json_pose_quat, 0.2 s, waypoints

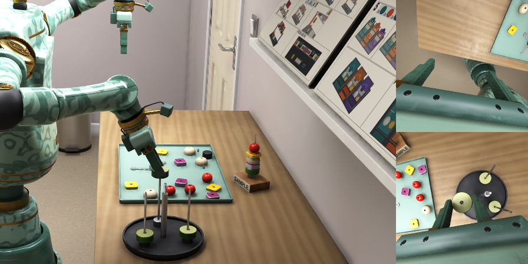R 425 -383 165, 46 1 -89, 3 -100 0, 41. L 348 342 302, 0 0 -100, 0 -100 0, 110. Base. Camera 312 -1795 771, 13 93 -34, 99 -12 5
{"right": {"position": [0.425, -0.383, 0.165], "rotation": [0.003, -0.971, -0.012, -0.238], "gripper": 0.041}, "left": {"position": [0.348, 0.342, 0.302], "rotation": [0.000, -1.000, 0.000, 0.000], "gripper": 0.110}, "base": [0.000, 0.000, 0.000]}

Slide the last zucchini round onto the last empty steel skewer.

{"right": {"position": [0.424, -0.383, 0.159], "gripper": 0.031}}
